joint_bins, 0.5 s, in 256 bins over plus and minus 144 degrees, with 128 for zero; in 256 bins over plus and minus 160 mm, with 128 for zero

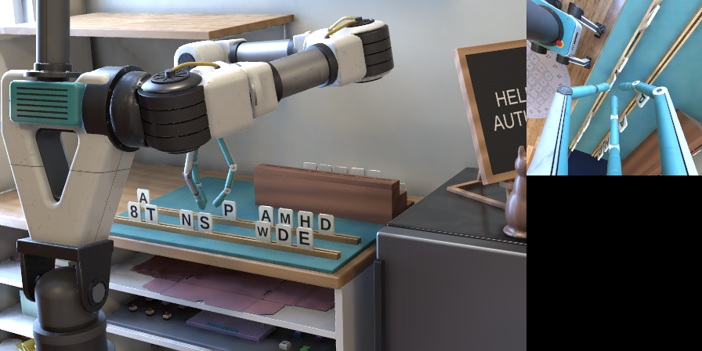R joints 108 31 -97 113 -84 84 -95, 442 -13 84, 0 1 -100, 100 -7 0, 21, tips 0 -17 199, 14 8 199, -15 9 199. Torso joints 230. Base. Camera -1032 -938 615, 85 46 -27, 46 -89 -5

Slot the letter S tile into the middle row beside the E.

128 128 128 128 128 128 128 30 128 128 128 128 128 128 128 128 128 128 128 128 128
